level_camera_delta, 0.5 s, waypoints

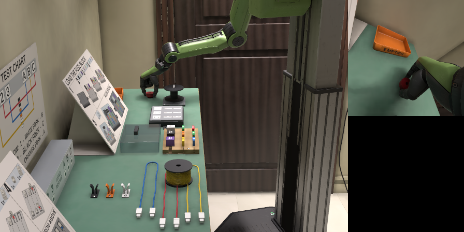R -123 708 2050, 1 100 0, -87 0 50, 19, tips 15 23 124, 15 69 126, 7 45 64, -10 42 57. Base. Camera 1527, -1 37 93, 100 2 0

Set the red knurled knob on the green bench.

R500499500500500500509t500493500i500507500m500499501r500500500 B500500500
